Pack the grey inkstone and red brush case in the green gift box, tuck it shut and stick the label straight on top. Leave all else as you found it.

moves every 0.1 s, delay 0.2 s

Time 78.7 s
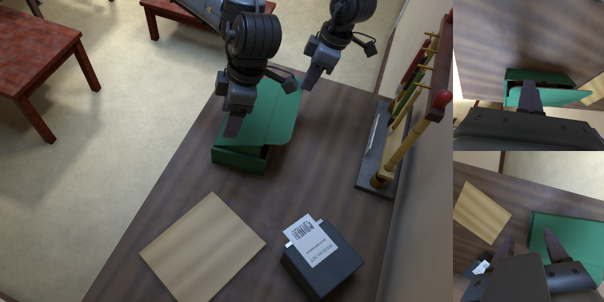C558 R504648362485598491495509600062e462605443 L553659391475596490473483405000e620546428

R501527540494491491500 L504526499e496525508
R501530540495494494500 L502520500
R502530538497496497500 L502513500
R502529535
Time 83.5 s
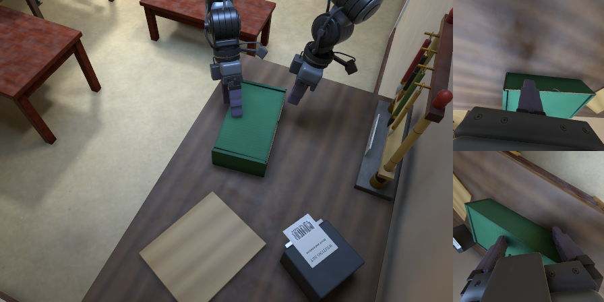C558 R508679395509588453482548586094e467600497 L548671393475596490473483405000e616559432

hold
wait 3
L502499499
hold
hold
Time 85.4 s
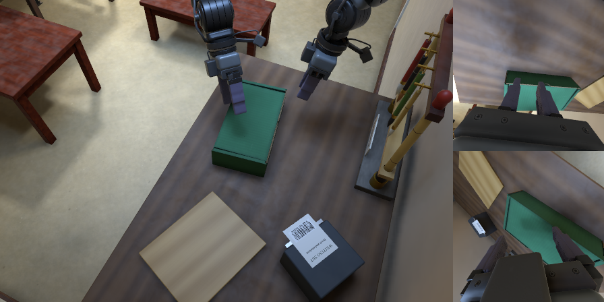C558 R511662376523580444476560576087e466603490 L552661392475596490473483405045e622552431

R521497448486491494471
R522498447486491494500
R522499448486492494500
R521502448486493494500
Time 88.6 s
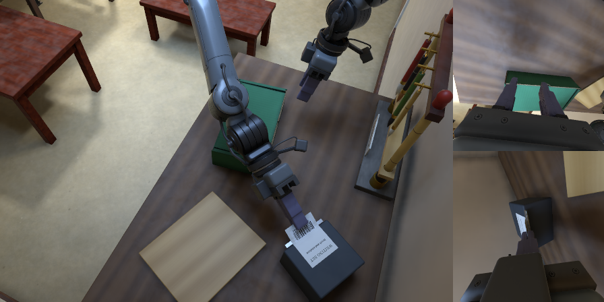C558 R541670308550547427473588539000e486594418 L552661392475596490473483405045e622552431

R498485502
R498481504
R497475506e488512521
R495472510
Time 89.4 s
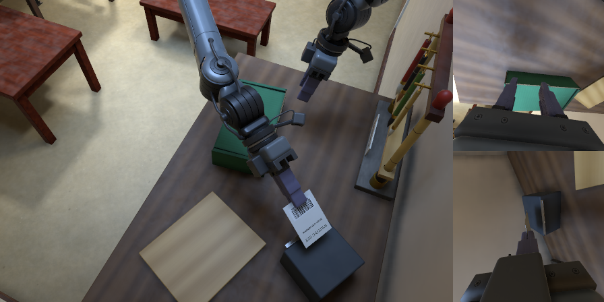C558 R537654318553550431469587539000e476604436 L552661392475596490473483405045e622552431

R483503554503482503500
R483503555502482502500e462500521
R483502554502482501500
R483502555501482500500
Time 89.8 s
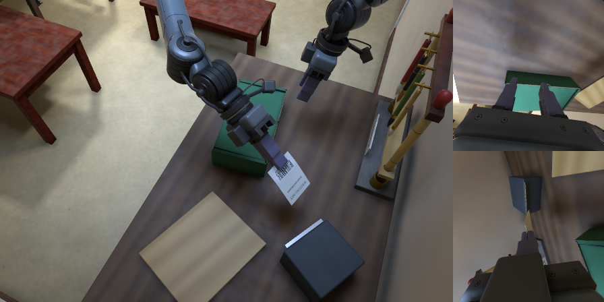C558 R530654340565555448456583533000e460606448 L552661392475596490473483405045e622552431

R483502554501482499500
R483502555501482499500
R482502554501485499500
R482502552501489500500
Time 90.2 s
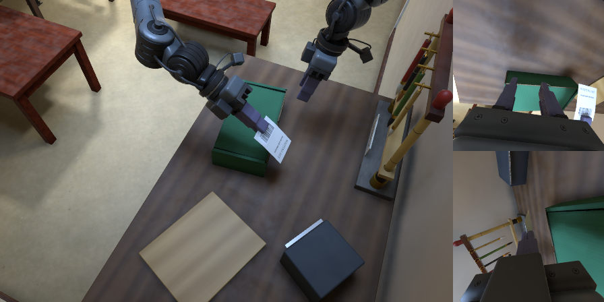C558 R523654365576556467448583521000e446603457 L552661392475596490473483405045e622552431

R485502542
R489500529
R495500514
hold
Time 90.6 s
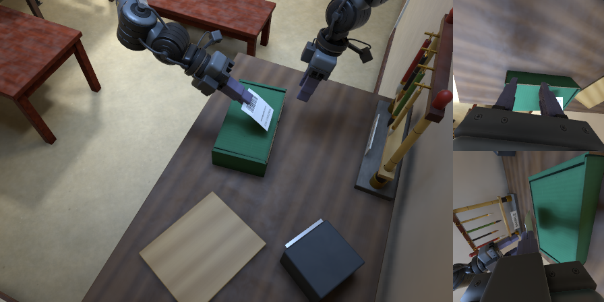C558 R516655382579556475446583517000e439600466 L552661392475596490473483405045e622552431

hold
R500500500
hold
hold
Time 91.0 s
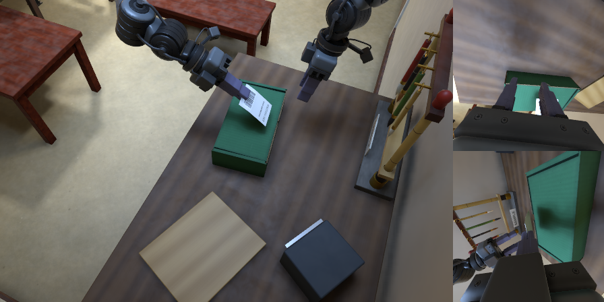C558 R516655384579556475446583517000e438600469 L552661392475596490473483405045e622552431

R500505500
R500510500
R500515500
R499519500
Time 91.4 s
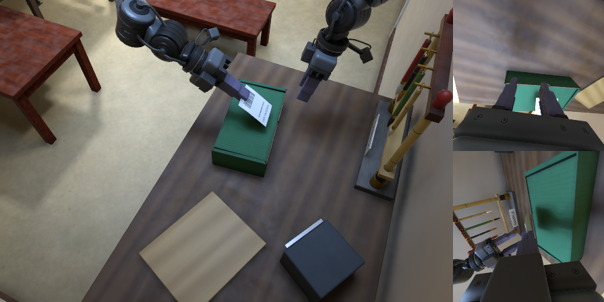C558 R516657384579556475446583517000e438600469 L552661392475596490473483405045e622552431

R496519501
R493516502
R493514502
R494513501
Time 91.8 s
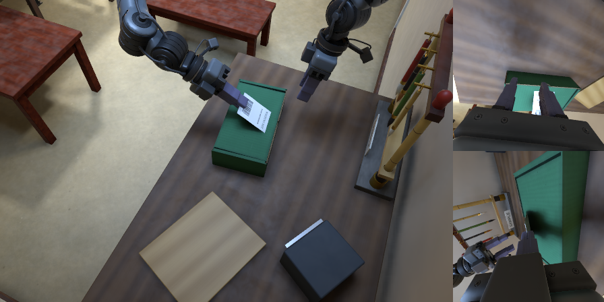C558 R514665385579556475446583517000e439600468 L552661392475596490473483405045e622552431

R496511501
R498509501
R499505501
R500502500500500500513
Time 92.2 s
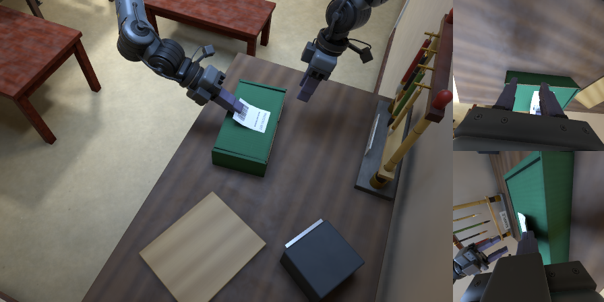C558 R512670385579556475446583517000e439600467 L552661392475596490473483405045e622552431

hold
hold
hold
hold
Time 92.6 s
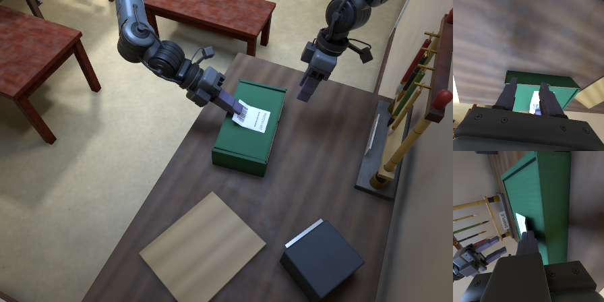C558 R512670385579556475446583517004e439600467 L552661392475596490473483405045e622552431

hold
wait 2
R499496500500500498500
R497492501499500497500
R492490502499500497500
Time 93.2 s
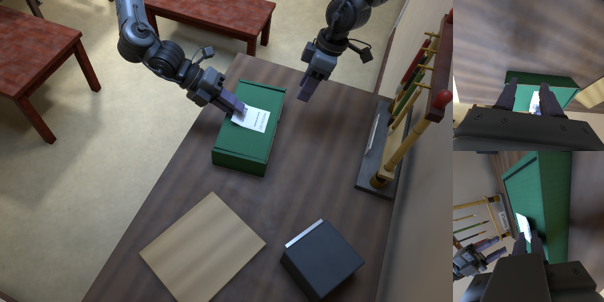C558 R512670385579556475447583517013e439600467 L552661392475596490473483405045e622552431

R489489504499500497500
R489491503
R491495503
R495498501
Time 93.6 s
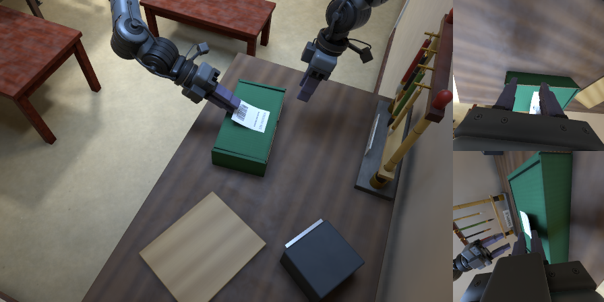C558 R509666386582552474450585515013e436599470 L552661392475596490473483405045e622552431

R498499500
hold
hold
R508502498501500504487
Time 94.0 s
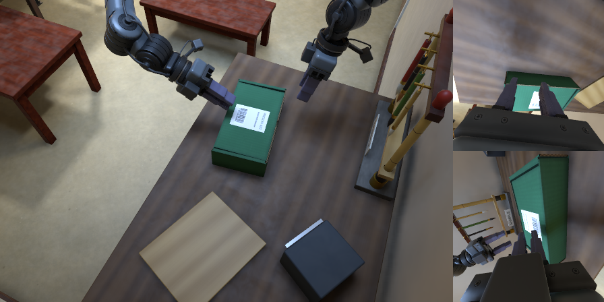C558 R507665387582552474451586515013e435598470 L552661392475596490473483405045e622552431

R518505495503500508500
R533505490502500506500
R542505488
R541507489
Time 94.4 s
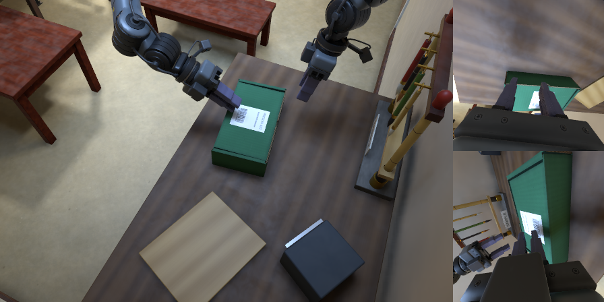C558 R514666384578558476444581517008e439600467 L552661392475596490473483405045e622552431

R532510491
R517513495
R505514498
R499511500
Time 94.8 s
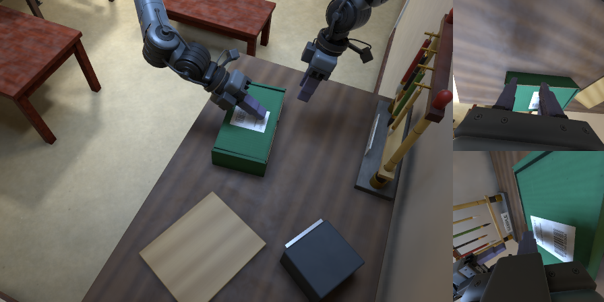C558 R528671380577558476444581517000e448604462 L552661392475596490473483405045e622552431

hold
R499498500
R497492501
R487491504
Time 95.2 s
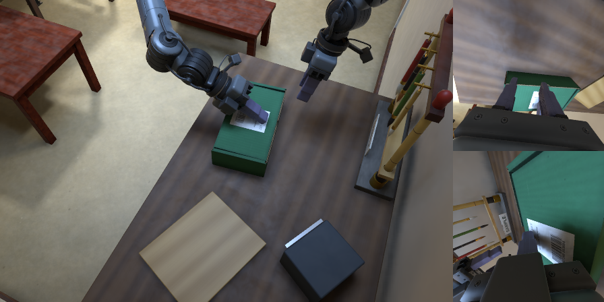C558 R528672380578558476444581517000e449604461 L552661392475596490473483405045e622552431

R477496507
R482505505
R494511502
R501509500
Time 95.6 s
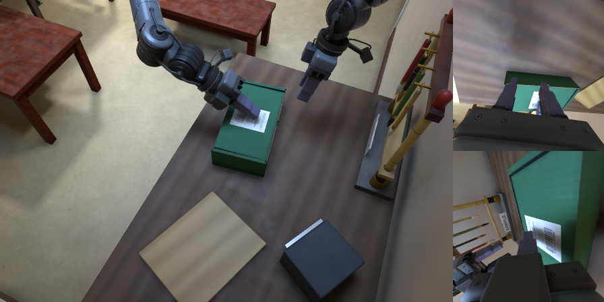C558 R521671382577559476444581517000e445603464 L551661392475596490473483405045e622552431

hold
R500498500
R498492501
R487491504
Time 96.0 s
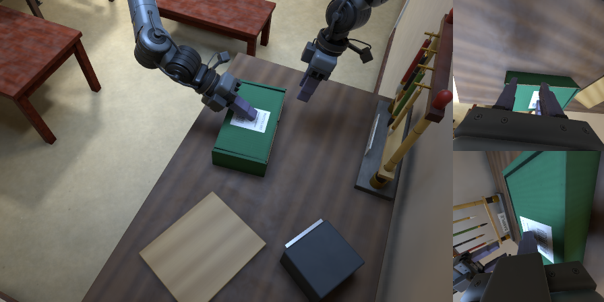C558 R521672382578558476444581517000e445603464 L552661392475596490473483405045e622552431

R477497507
R482505505
R495510502
R501508500
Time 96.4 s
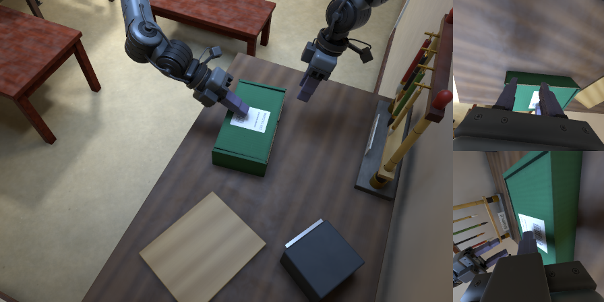C558 R514671384577559476444581517000e440601466 L551661392475596490473483405045e622552431

R501504500
hold
hold
R500498500
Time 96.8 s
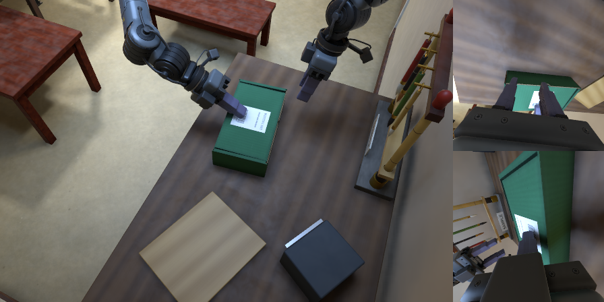C558 R515672384578558476445582517000e441601466 L552661392475596490473483405045e622552431

R499491500
R495479502
R488469503500500501540
R479462506500500501540
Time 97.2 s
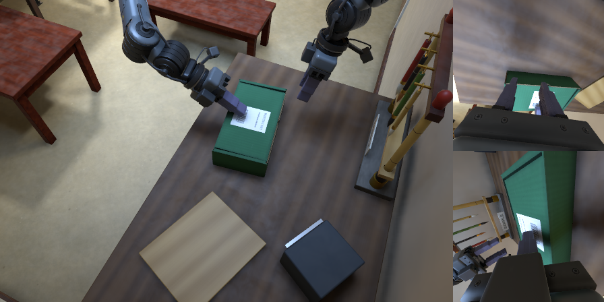C558 R514667385577558476444581517000e439600468 L552661392475596490473483405045e622552431

R472460508500500500540
R468463510500499499540
R470467509500499499540
R478476506500500500540
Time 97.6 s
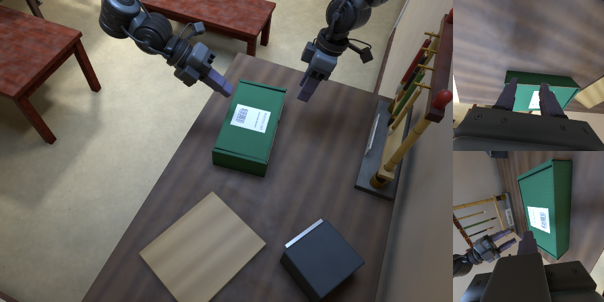C558 R503651388577559476444581517009e429594474 L552661392475596490473483405045e622552431

R487485504500500500540
R494493502500500499532
hold
hold
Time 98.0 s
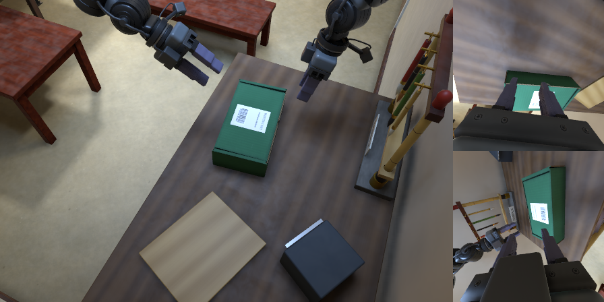C558 R496643390577559476444581517066e424590477 L552661392475596490473483405045e622552431

hold
hold
hold
hold
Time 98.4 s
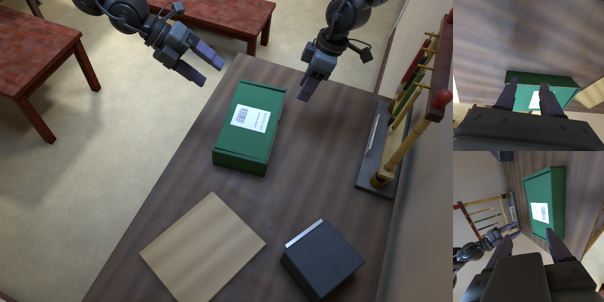C558 R496643390577559476444581517070e424590477 L552661392475596490473483405045e622552431

hold
hold
hold
hold
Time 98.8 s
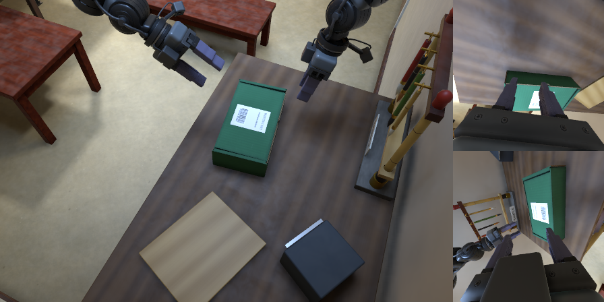C558 R496643390577558476444581517070e424590477 L552661392475596490473483405045e622552431

done
